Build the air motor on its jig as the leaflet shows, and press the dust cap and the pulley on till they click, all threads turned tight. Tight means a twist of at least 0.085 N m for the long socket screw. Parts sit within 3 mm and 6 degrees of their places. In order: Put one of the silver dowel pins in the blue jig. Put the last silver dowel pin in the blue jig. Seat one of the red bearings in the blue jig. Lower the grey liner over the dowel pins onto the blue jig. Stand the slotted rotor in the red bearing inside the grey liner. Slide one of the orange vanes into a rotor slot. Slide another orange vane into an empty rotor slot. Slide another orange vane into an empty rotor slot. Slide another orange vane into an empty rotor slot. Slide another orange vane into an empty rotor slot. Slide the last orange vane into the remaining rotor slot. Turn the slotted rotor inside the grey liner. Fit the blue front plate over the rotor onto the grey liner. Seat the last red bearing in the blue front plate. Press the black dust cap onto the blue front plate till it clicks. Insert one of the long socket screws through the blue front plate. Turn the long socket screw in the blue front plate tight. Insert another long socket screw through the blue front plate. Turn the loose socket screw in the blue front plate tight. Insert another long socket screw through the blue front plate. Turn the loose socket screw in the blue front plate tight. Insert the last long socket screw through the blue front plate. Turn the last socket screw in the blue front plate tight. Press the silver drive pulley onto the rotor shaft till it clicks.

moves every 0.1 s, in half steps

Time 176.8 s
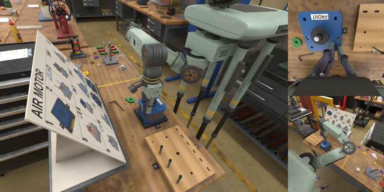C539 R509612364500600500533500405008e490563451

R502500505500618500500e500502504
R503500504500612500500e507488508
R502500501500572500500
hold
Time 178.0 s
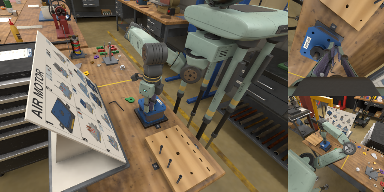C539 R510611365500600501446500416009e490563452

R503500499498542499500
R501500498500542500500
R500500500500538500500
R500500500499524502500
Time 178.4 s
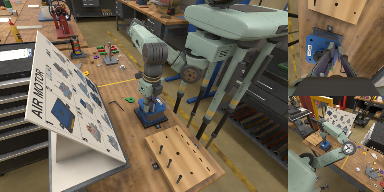C539 R510611365500600500427500432008e493559453

hold
R499500497500502500504
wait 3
R498500499
hold
hold
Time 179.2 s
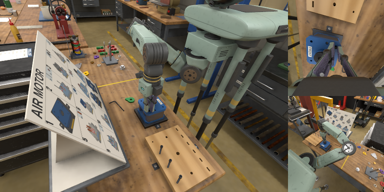C539 R510611365500600500423500436008e493558454

R498500499500498500510
R498500499500498500507
hold
hold
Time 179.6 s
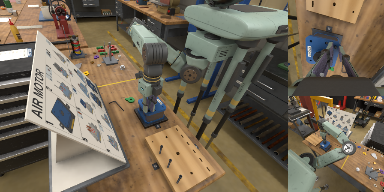C539 R510611365500600500424500435015e493558453

R502492501
R501478498
R505468482500484500500e493498478
R511464454500456500500e482504443
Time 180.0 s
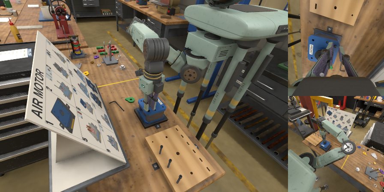C539 R511607363500600500429500429015e493557452

R519474424500428500500e473514409
R526490403500410500500e472524386
R529504393500400500500e477532375
R528510391499396502500e487536374
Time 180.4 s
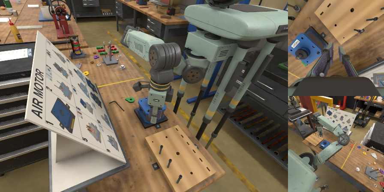C539 R515604346500600501478501403015e488562430

R527512392497398501500
R527512397498402499500
R520524418497422501500
R511542454497456501500
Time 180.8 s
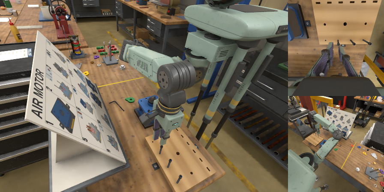C539 R521609324500600500547500412015e488569407

R504546480497480501500
R500534496
R500520500
hold
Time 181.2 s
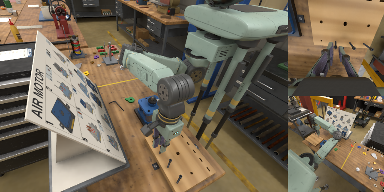C539 R521615323500600500551500414015e488572405

hold
hold
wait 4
R501500503
hold
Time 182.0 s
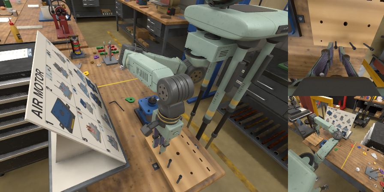C539 R521615323500600499551499414015e487573405

hold
hold
R500500500500500500491
hold
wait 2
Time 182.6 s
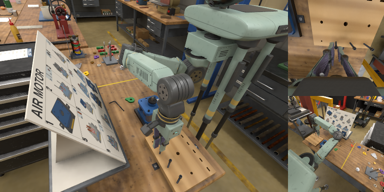C539 R521615323500600499551499414008e487573405

hold
hold
R500500500500500500497
hold
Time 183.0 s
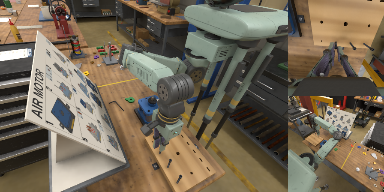C539 R521615323500600499551499414008e487573405

R500494500
R500480500
R500462500
R502446501
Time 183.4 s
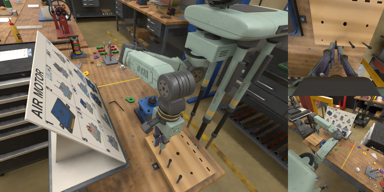C539 R521611323500600499551499414008e488571405

R504430509502484501500
R509416525502456501500e508476502
R513426540500428500500e502480517
R516452551500410500500e498484530
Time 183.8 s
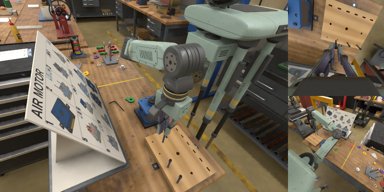C539 R523596328500600500572500431008e490565406

R519472558500398500500e494490537
R520484560502394501500e492496541
R517492558502396501500e493494544
R514494559503396499500e492502541
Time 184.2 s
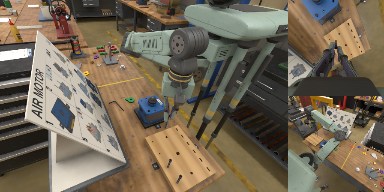C539 R526592340499600499600501499008e488564415

R512494558503396499500e493502544
R511494557501396498500e496498547
R508494558501398498500e500488556
R505494559503396499500e499494554
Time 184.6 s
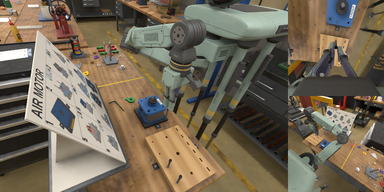C539 R529590352500600499574500567008e487563425

R499492558502396501500e502496553
R495492556500396500500e503496558
R492492559501396498500e505496564
R490494558503396499500e505500559
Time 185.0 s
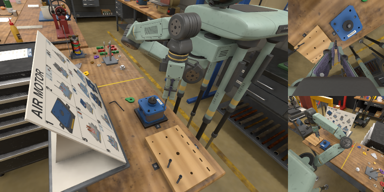C539 R528589364500600499509501600008e488562438

R485494558502394501500e507504560
R479492557502396501500e512500567
R477492558502394501500e517498572
R477494556502398501500e524492576
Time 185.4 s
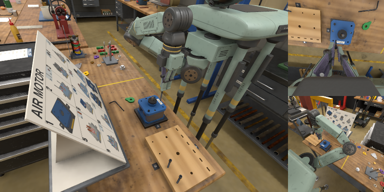C539 R524587376500600500438500579008e490563452

R477496556500398500500e522502570
R478496554501402498500e513518557
R481508544503418499500e509522543
R487530529502444501500e504526531
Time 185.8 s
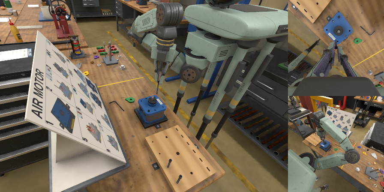C539 R520587387500600500402500522008e493566464

R494538515502470501500e497526519
R497532505
R497518501
R500508500
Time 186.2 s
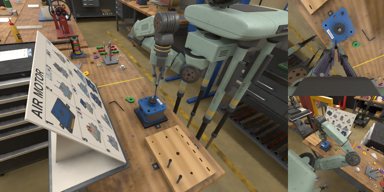C539 R519593389500600500400500509008e493570467

hold
hold
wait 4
R501504503502500501500
R502510505504500502500
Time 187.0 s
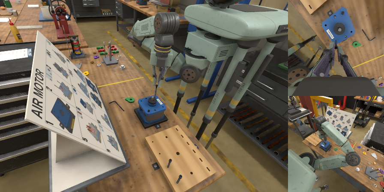C539 R519594389500600501400500509008e493570467

R502518505e507496508
R501522503e511492513
R502520501e512490515
R500516500e512488515
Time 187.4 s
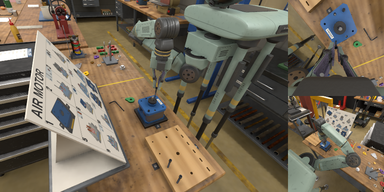C539 R519598390499600502400499509008e494569469

R500510500
R500504500
hold
hold
R500508500
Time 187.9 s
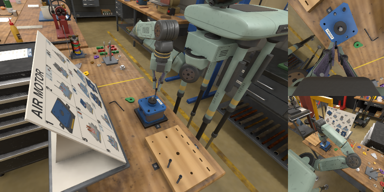C539 R519600390499600502400499509008e495568471

R500520500
R500534500
R499540502
R499538502
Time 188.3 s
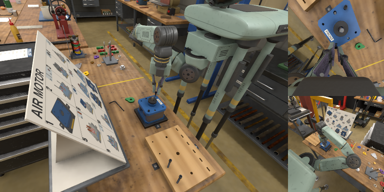C539 R519606390499600502400499509008e494571471

R500528500
R500520500
R500514500e503502506
hold
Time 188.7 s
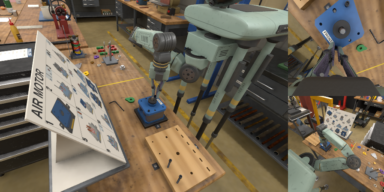C539 R519610390499600502400499509008e494574472

R500504500
hold
hold
R499504502498506499500
R499504502496520498500
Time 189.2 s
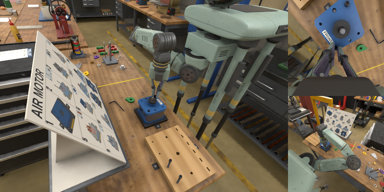C539 R519610390499600501401499511008e495574473

R502504501496558498500
R504504500500596500500e541438526
R505504498502616501500
R504504497500618500500e535448511
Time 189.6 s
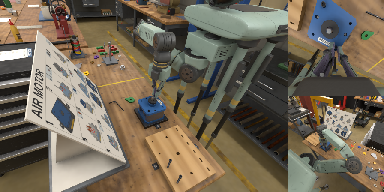C539 R520610390500600500423500564008e502564477

R505504496500620500500e509484500
R503504495500622500500e495500493
R501504494500622500500e495500493
R501504494500622500500e495500493
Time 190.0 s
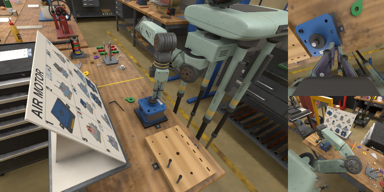C539 R520610389500600500497500600008e503561477

R499504493500622500500e491506491
R497504492500622500500e489506490
R497504494498622499500e494506495
R495504493498622499500e496502498
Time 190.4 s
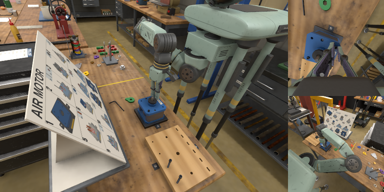C539 R520610388500600500574500567008e501562475

R494504495498622499500e501500498
R493504496500620500500e500500500
R493504496500620500500e502500501
R492504498499622502500e501502503
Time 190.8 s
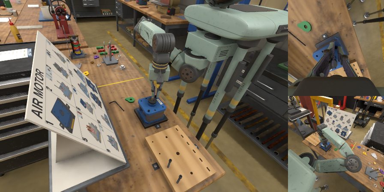C539 R519610388501600501599499487008e502561475

R492504498499620502500e500504504
R493504501499622502500e499506506
R492504503499624502500e499508506
R494504503499620502500e501506507
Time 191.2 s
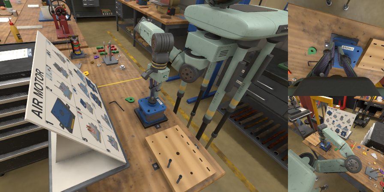C539 R518611388500600500554500416008e502562476

R494504503499620502500e511494510
R495504504499622502500e512490511
R497504505500620500500e509496509
R497504505500622500500e503502506
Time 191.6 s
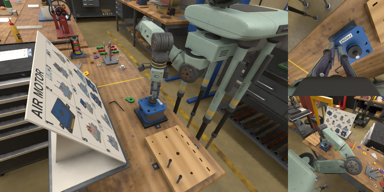C539 R518611389501600500472500404008e504561478

R500504504502620501500e519480510
R500504504501616503500
R500504504501576503500
hold
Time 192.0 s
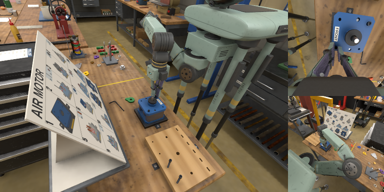C539 R518611390500600499415500447008e510554480

R497504501
hold
R497504501502500501506
Re494504499
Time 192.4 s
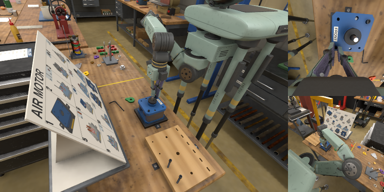C539 R518611390500600500414500449008e510554480

R497502501500494500500
R499502497500454500500
R500502496500412500500
R502502492500390500500e440570473
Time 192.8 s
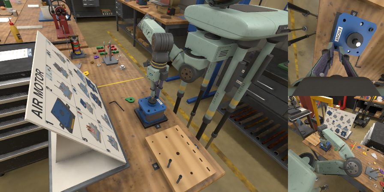C539 R518611390500600500434500425014e505560479

R503500495500386500500e442574465
R504500497502386501500e459552474
R504500497502386501500e478526486
R503500499500384500500e494506495
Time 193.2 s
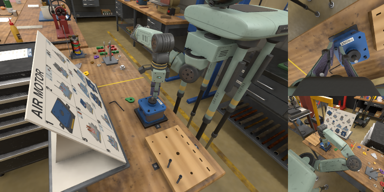C539 R519611389500600500511500401014e496571474

R500500500500386500500e498502499
R500502500500384500500e502498501
R501500498500386500500e503494504
R502500501500384500500e504494502
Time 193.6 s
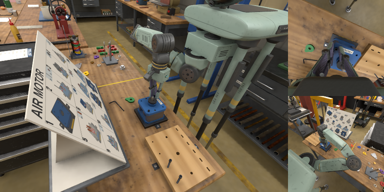C539 R519611389500600500580500440014e496571474

R502500501500386500500e496506498
R500500500500386500500e498504499
R498500499500382500500e498502499
R500500500500384500500e502496501
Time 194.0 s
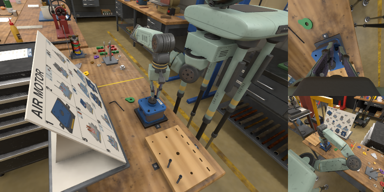C539 R519611389500600500598500520014e496571473

R502500501500386500500e503496504
R500500500500386500500e502498501
R500500500500382500500e496506498
R500500500500386500500e498504499
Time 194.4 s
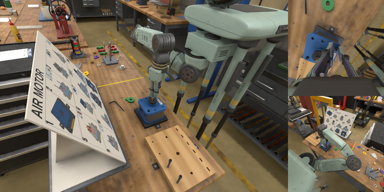C539 R519611389500600500552500585014e496572473

R500500500500384500500e500500500
R502500501500384500500e502498501
R502500501500384500500e503496504
R503502504500386500500e503498504
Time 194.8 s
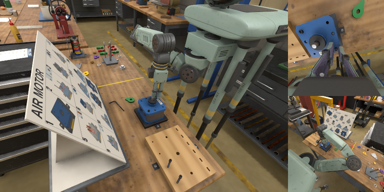C539 R519611389500600500472500596014e496571474

R502500505500386500500e506496505
R502500505500386500500e502504505
R499500506500392500500e501506503
R500500504500430500500
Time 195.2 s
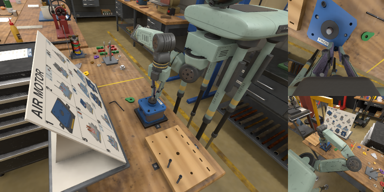C539 R519611390500600500411500546014e496572475

R499500502500474500500
hold
hold
R501500498500508500493
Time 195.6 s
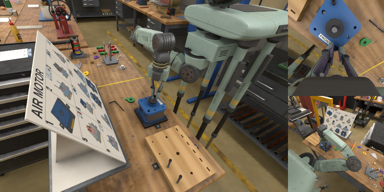C539 R519611390500600500406500535014e496573475

R503500499500520500500e512478507
R503500499500558500500
R504500497500598500500
R505500496500618500500e539440511
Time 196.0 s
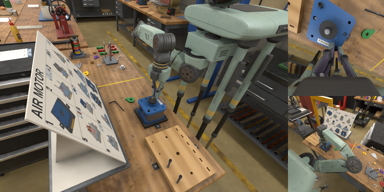C539 R520611390500600500427500568009e501565477

R503500495500626500497e518470500
R503500495500626500497e501492494
R501500494500624500500e493502492
R499500493500622500500e493502492
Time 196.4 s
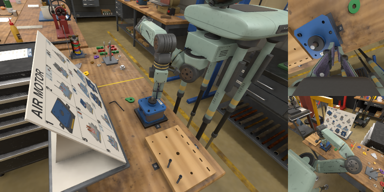C539 R520611389500600500507500600008e503561477

R499500493500624500500e491506491
R497500494500624500500e492506494
R497500494498624499500e497502496
R494500495499622502500e495506497
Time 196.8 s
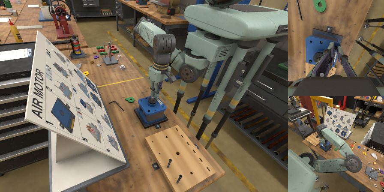C539 R520611388500600501582499557008e501562475

R494500495499622502500e493508496
R493500496499624502500e497504501
R492500498497626501500e504498505
R492500498497622501500e505498507
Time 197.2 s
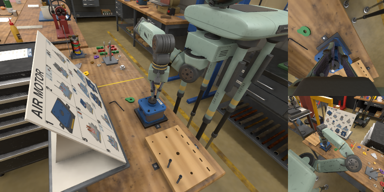C539 R519611388500600501596500473008e501562475

R493500501500624500500e503500506
R493500501500622500500e502502505
R494500503499626502500e503504506
R495500504499624502500e503504508
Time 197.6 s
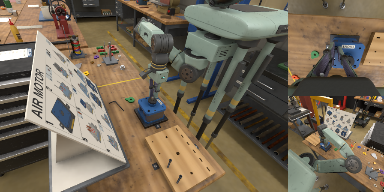C539 R518611389501600500539500408008e502562477

R495500504499622502500e503502506
R497500505499624502500e513490509
R497500505499624502500e518484509
R500500504500626500500e529466513
